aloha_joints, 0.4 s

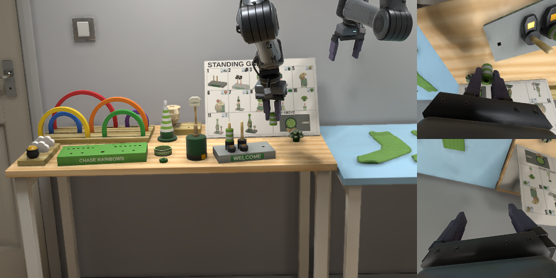R joints -21 -8 4 126 47 -85 -56, 335 -301 273, 31 0 -95, -1 100 0, 94. L joints -39 12 -29 111 10 -56 -24, 172 87 126, 19 -18 -97, 69 73 -1, 25. Torso joints 786. Base. Camera -1499 984 614, 89 -35 -29, -38 -93 -3
[-0.679, 0.204, -0.512, 1.937, 0.178, -0.986, -0.420, 0.27, -0.369, -0.143, 0.072, 2.204, 0.821, -1.488, -0.970, 1.00, 0.786, 0.000, 0.000, 0.000]

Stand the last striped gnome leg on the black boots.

[-0.847, 0.187, -0.243, 2.132, 0.014, -1.017, -0.209, 0.18, -0.370, -0.142, 0.071, 2.204, 0.821, -1.487, -0.968, 1.00, 0.786, 0.000, 0.000, 0.000]
